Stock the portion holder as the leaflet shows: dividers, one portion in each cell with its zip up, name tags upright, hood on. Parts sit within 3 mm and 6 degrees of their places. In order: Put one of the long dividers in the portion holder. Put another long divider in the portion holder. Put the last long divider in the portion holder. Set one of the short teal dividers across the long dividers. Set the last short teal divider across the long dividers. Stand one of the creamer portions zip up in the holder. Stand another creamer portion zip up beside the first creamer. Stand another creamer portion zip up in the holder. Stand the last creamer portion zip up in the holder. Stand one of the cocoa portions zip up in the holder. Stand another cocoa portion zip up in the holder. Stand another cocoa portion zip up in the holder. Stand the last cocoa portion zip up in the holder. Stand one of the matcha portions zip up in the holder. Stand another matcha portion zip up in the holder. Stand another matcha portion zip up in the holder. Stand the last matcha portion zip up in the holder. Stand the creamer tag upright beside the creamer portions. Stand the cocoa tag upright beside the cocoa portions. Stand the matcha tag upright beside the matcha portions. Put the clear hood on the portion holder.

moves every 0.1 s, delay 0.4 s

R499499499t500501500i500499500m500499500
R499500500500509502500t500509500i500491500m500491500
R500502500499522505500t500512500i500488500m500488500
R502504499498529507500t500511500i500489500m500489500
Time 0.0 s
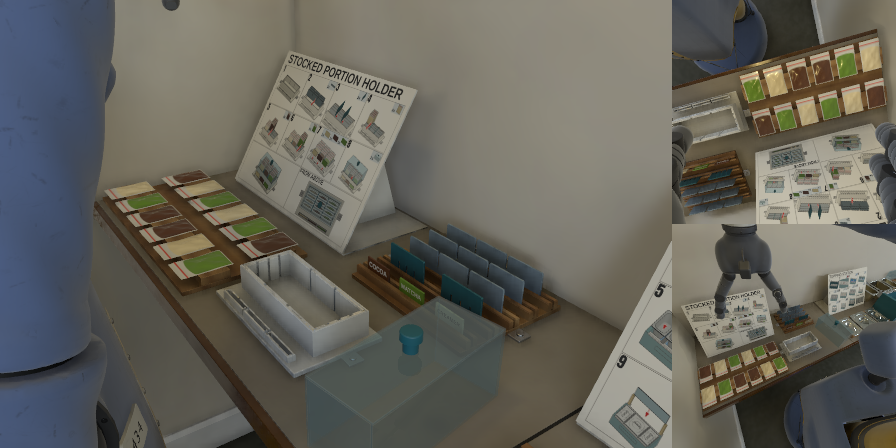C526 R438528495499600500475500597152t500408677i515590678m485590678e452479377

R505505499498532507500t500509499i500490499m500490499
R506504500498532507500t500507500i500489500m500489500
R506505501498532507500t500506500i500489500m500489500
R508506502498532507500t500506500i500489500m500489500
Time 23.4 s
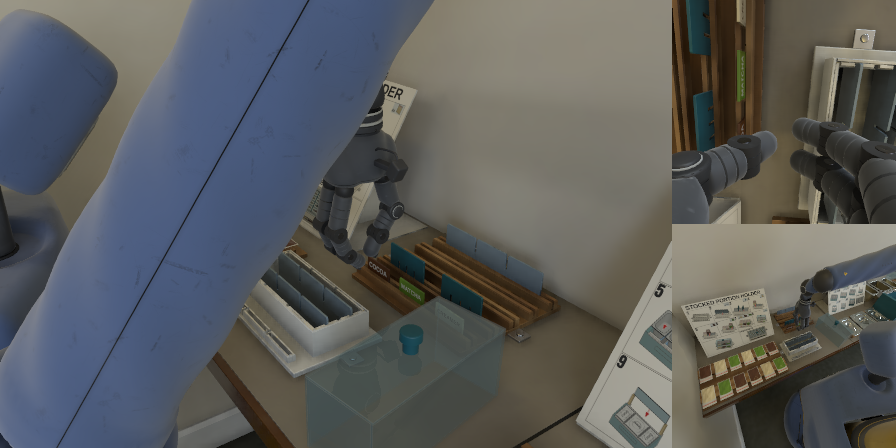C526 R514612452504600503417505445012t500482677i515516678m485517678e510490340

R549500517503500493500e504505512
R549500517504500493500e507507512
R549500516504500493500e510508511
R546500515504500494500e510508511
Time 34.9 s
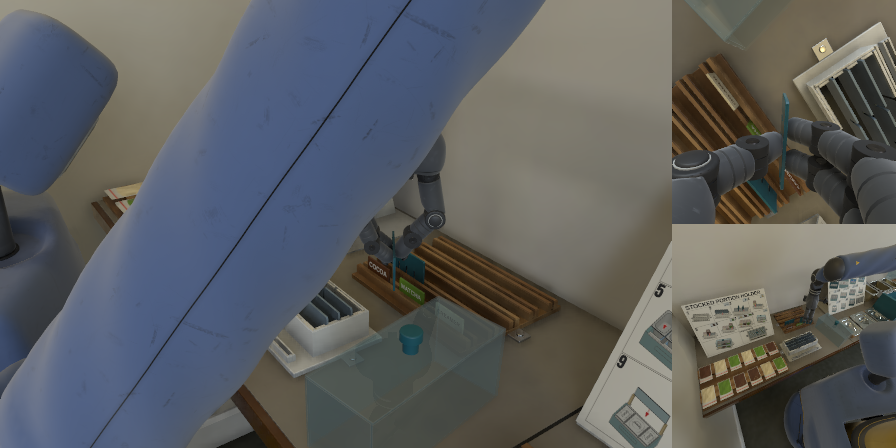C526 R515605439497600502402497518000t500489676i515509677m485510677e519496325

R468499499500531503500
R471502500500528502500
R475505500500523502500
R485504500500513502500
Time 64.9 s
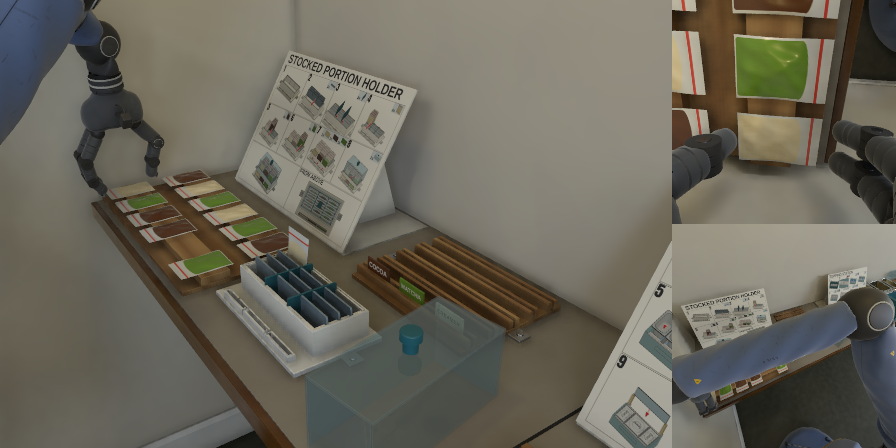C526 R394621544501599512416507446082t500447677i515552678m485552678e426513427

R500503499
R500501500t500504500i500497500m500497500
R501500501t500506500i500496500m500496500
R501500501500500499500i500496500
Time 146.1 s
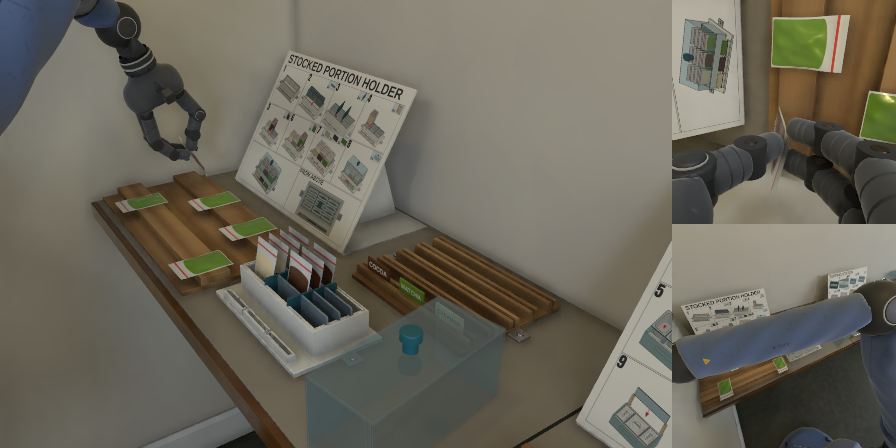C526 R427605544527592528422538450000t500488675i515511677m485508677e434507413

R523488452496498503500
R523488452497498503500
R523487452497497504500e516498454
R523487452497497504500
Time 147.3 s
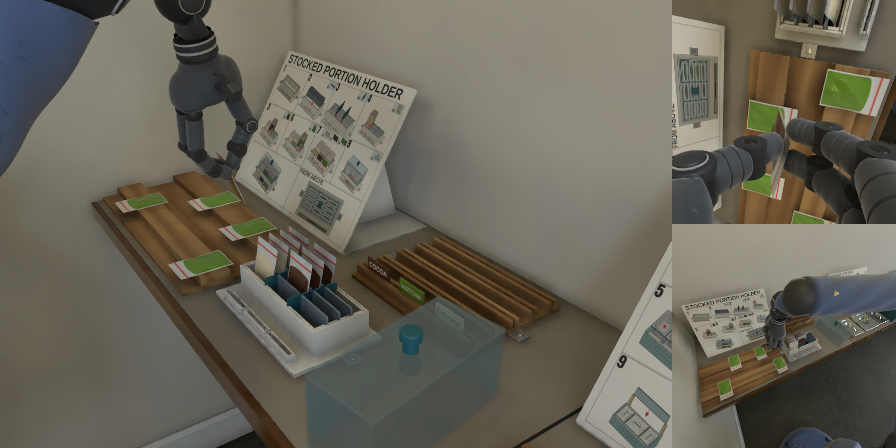C526 R458591481510598519424520438000t500488675i515511677m485508677e456504351

R523497452496497505500e487493467
R522496452496497504500e493499471
R523501453496497504500e498504475
R521506457496497504500
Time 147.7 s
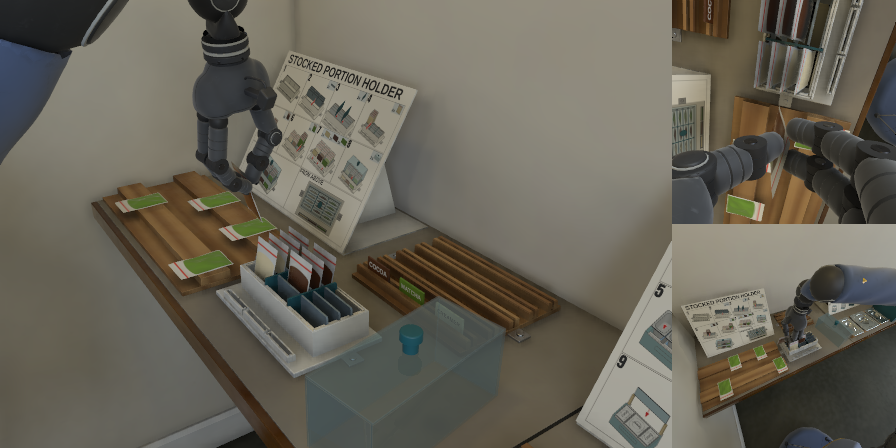C526 R469590460502599515426512434000t500488675i515511677m485508677e456504333

R512517474
R503526491
R499519499498500500500
R499506500
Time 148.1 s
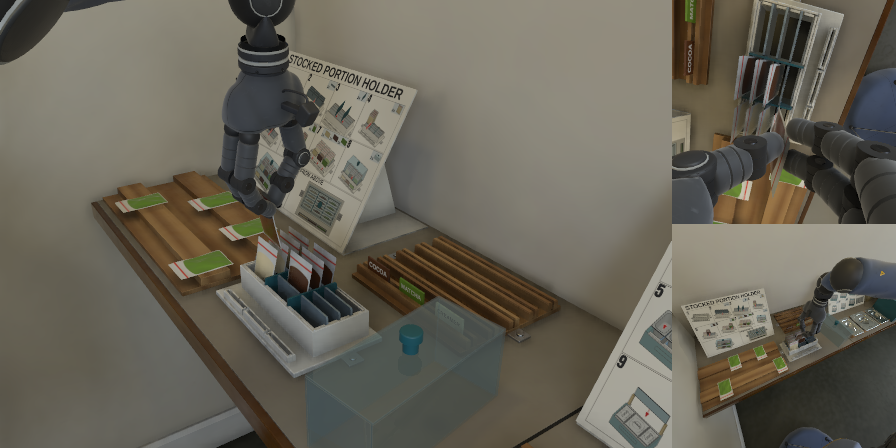C526 R479590439495599510428504430000t500488675i515511677m485508677e454505320

hold
hold
hold
hold
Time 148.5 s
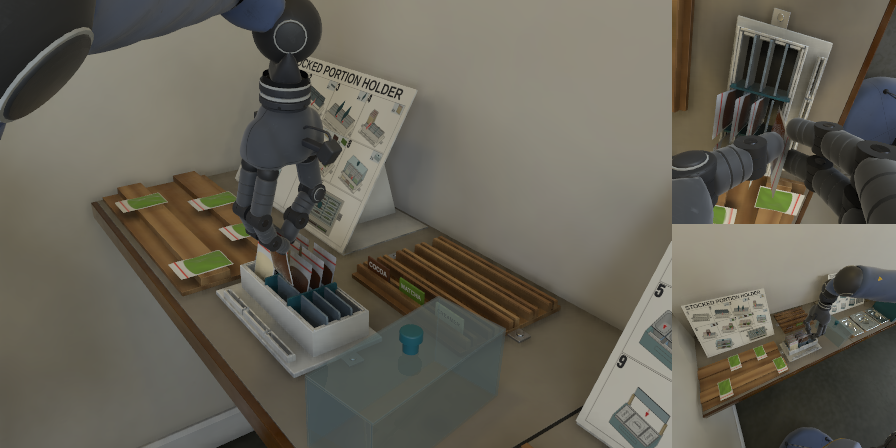C526 R482598435493599508429501430000t500488675i515511677m485508677e457509319

R498499502
hold
hold
R499498500
hold
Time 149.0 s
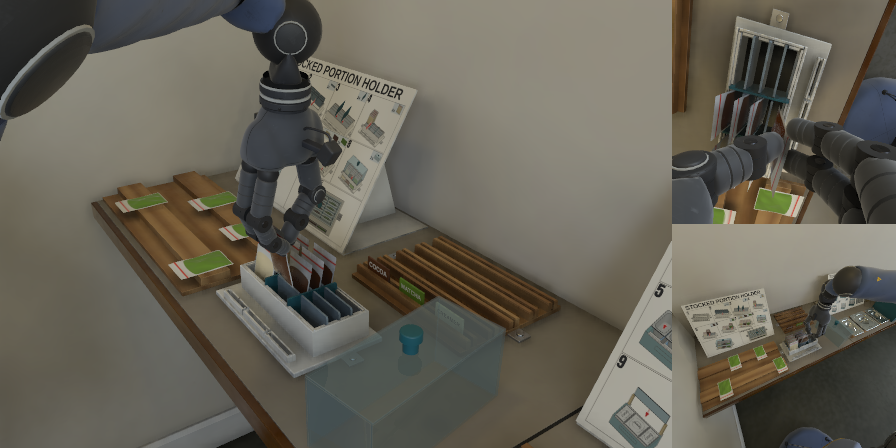C526 R482598435493599508429501430000t500488675i515511677m485508677e457509319

hold
R499504501
R499509501
R499512501499500499500e504503501
R499512501
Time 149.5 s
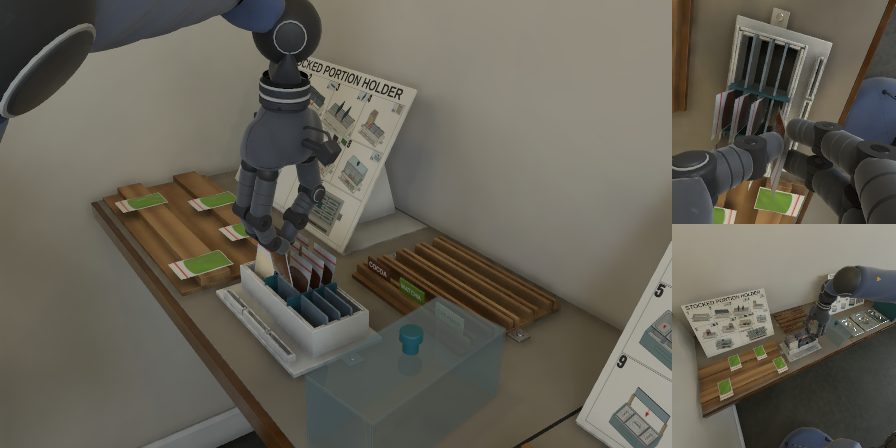C526 R482598435493599508429501430000t500488675i515511677m485508677e457509320

R499514501
R500518500
R500520501
R499519502
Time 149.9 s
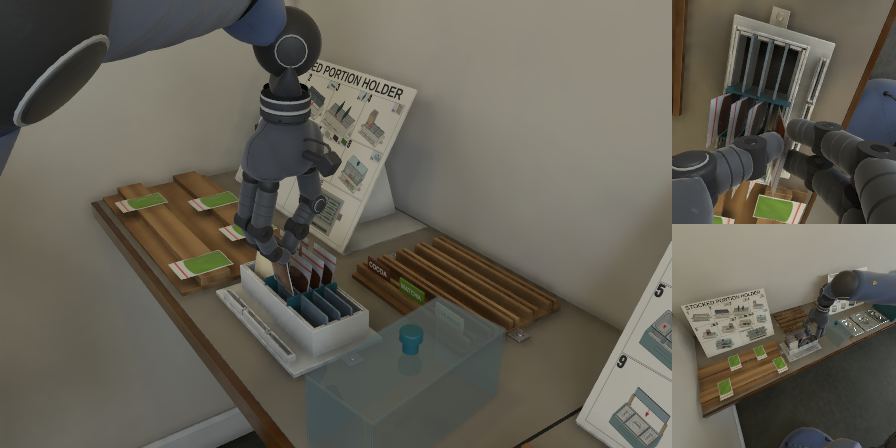C526 R482603435494600507429501430000t500488675i515511677m485508677e459510320

R499511501
hold
hold
hold
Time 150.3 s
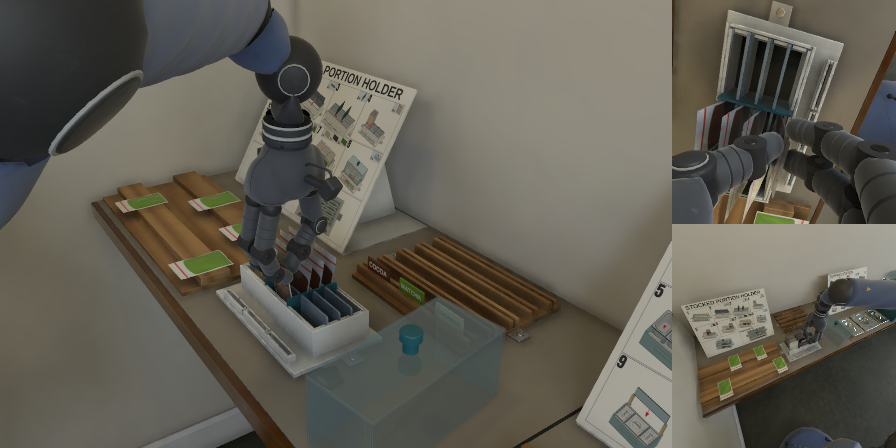C526 R482612435494600507429500430000t500488675i515511677m485508677e463514321

R498499500t500504499m500498500
R497499500501501499500t500501500i500499500m500499500
R495495503503506493500t500499500i500501500m500501500e495498493
R493491507504511487500t500498500i500502500m500502500e491493492
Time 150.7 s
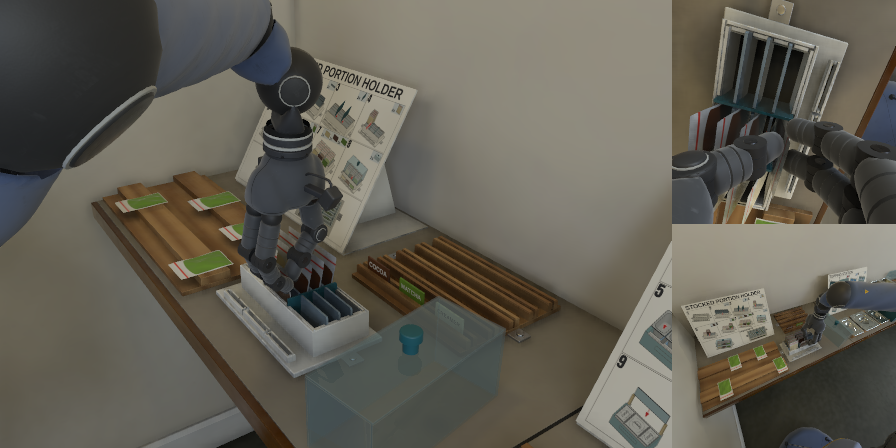C526 R482613435494600507429501430000t500488675i515511677m485508677e464515320

R491489509505513484500t500497500i500504500m500503500e489490495
R493491510506513483500i500503500
R500492509509509482500m500505500
R507493507510503483500t500498500i500501501
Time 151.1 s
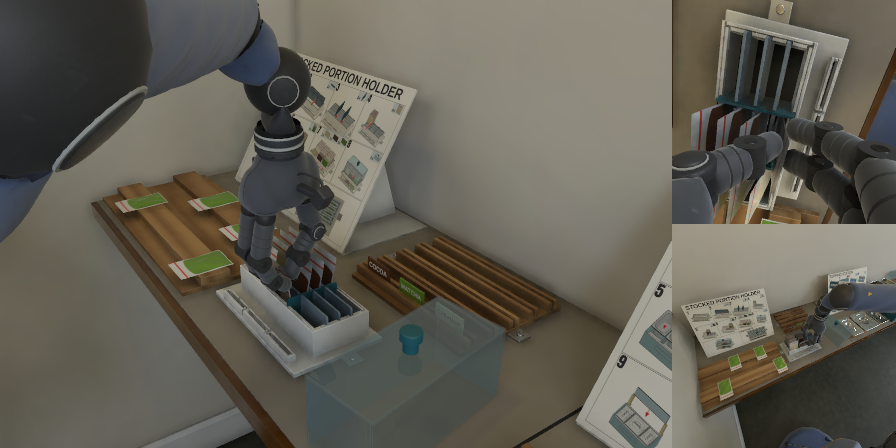C526 R481611437505599511424510436002t500487676i515512677m485510678e461513318

R507495505507500490500i500501501m500504500
R504497503t500498501i500501501
R502498503500500499500
R500496501499500501500i500501500m500501500
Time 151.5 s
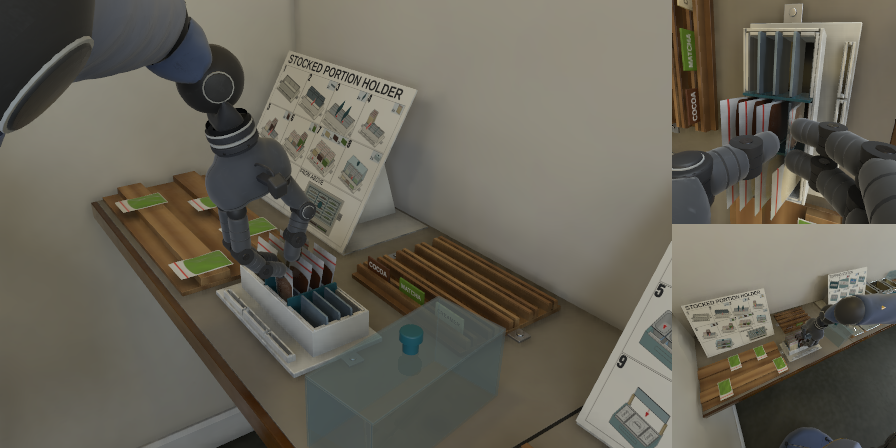C526 R482608441531593520422537449008t500484676i515515677m485514678e458510315

R500488501495500508500
R498482503491500514500t500496499i500504500m500504500e497491521
R483486515491500513500t500488499i500512500m500512500e495487533
R465494527493499509500t500480500i500520500m500520500e496488539
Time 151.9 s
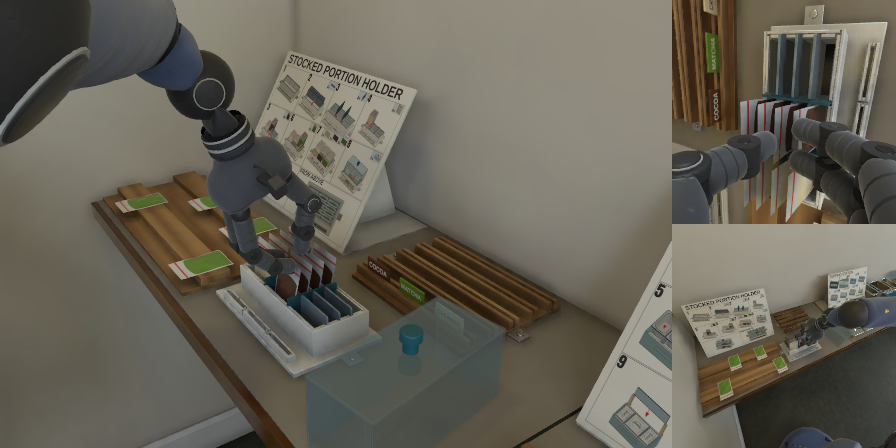C526 R483607442533592522423540450011t500482677i515516678m485516678e458510315

R457498531495499507500t500475500i500526500m500526500e497490541
R457499531495500507500t500475500i500526500m500526500e498492540
R458503530496500507500e501496539
R460509529497499506500e503501537
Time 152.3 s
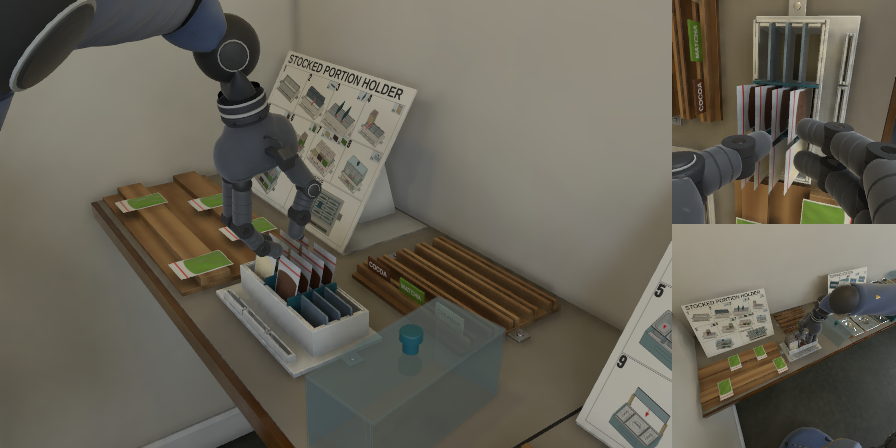C526 R476602447517598511418520446032t500472676i515526678m485526678e456505328

R464519526498499504500i500503500e507506533
R467528523e511510529
R470532520e512512527
R474531518e511512526
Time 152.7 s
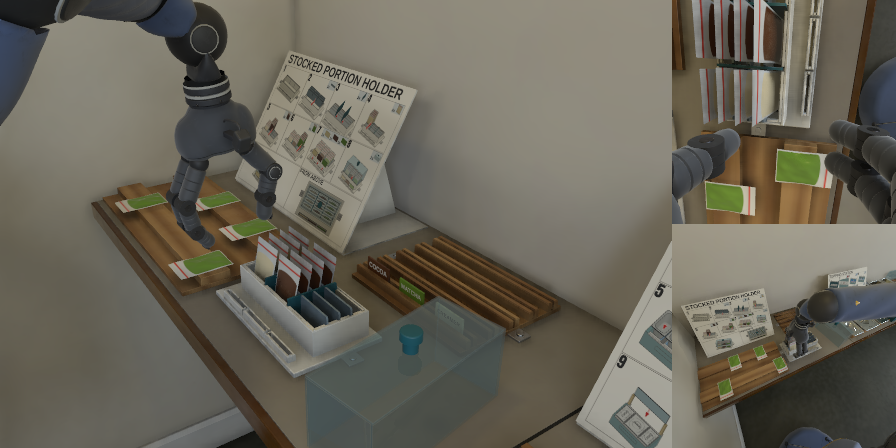C526 R458604460508600505417509445081t500448676i515551678m485551678e454502345

R483519511e508509515
hold
hold
R499499500
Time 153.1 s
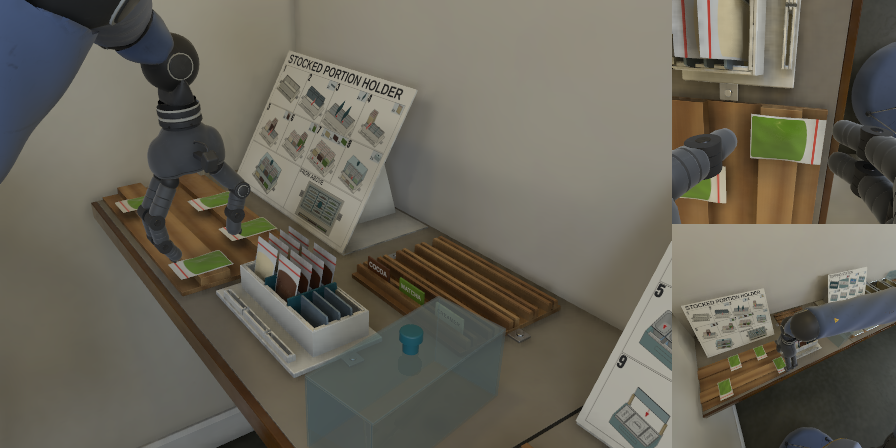C526 R445618469506600504417507444082t500447676i515551678m485552678e457506358

R499501501
R499507500500501500500
R498513499
R498514499
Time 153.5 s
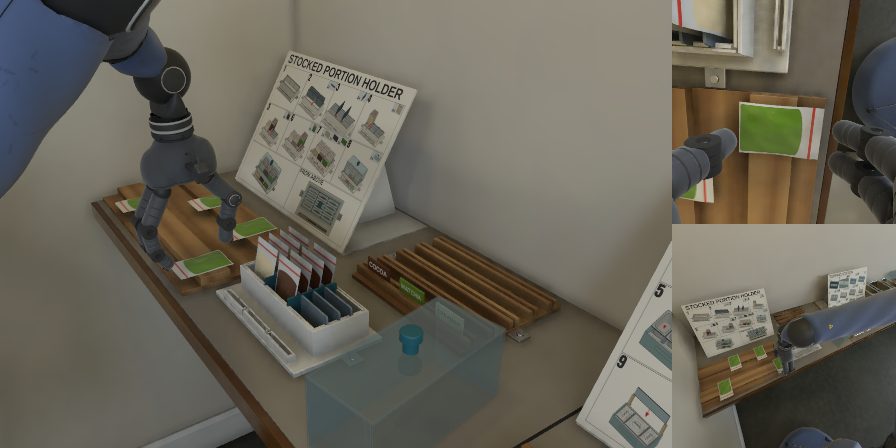C526 R444619470506600504417507444082t500447676i515551678m485552678e458506359

R498510500
R499506500
R499503501t500501500m500499500
R500501501t500504500i500497500m500497500
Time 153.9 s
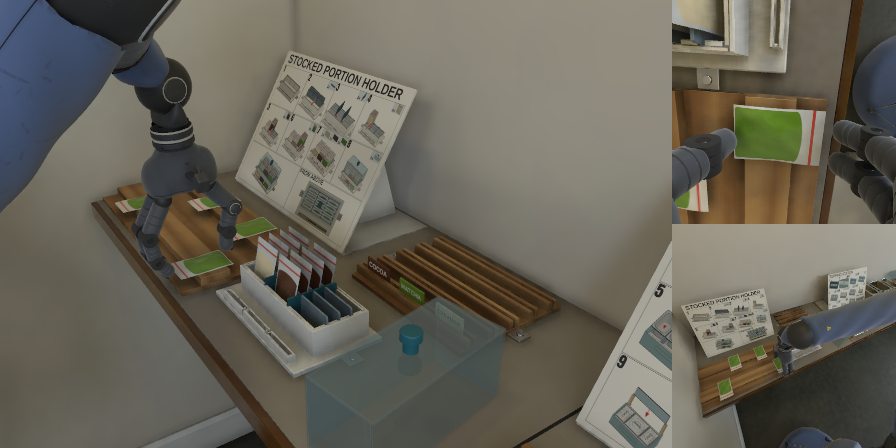C526 R443624470506600504417507445082t500447676i515551678m485552678e460509360

R501500501t500506500i500496500m500496500
R501500501m500496500
R501499502t500506500i500496500m500496500
R501499502t500506500i500496500m500496500
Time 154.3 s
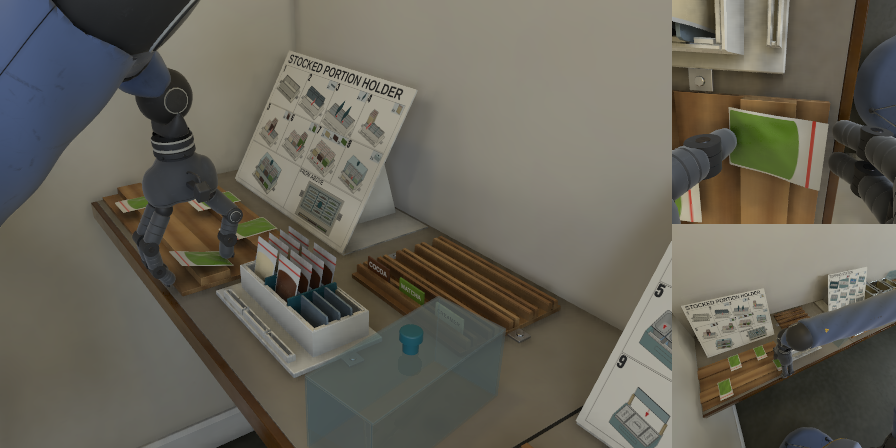C526 R444626470506600504417507445081t500447676i515551678m485551678e461510361

R501499501500500499500t500506500i500496500m500496500
R501499501501500498500t500506500i500496500m500496500
R500499502501500498500t500505500i500496500m500496500
R500498502502500497500t500505500i500496500m500496500
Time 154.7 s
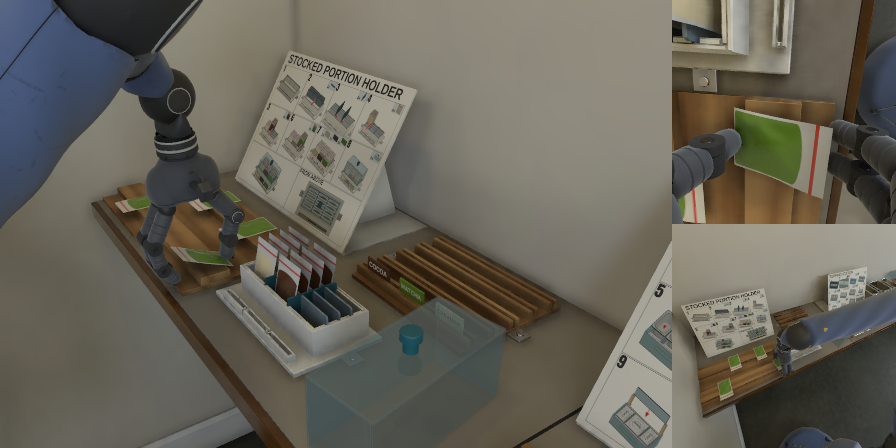C526 R445626470506600504417507445072t500452676i515547678m485546678e462510361

R500498501503500495500t500505500i500496500m500496500
R496495498507501488500t500505499i500495499m500496499e491489491
R492492496511501482500t500506499i500495499m500495499e484483489
R490491495513500480500t500503500i500497500m500497500e481482490
